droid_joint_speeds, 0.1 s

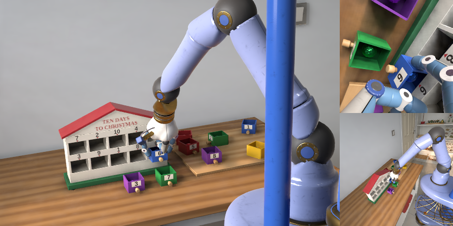R joints -53 25 -22 116 -11 22 45, 496 224 79, 40 -1 -92, 92 -3 40, 49, tips 0 29 102, 31 15 148, -30 15 149. Torso joints 475. Base. Camera -856 625 683, 90 -29 -32, -32 -95 -5

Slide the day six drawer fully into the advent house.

[0.03, 0.00, 0.02, -0.02, 0.01, 0.01, -0.02, 0.76, 0.000, 0.000, 0.000, 0.000, 0.000, 0.000, 0.000, 0.000, 0.000, 0.000, 0.000, 0.000, 0.00]
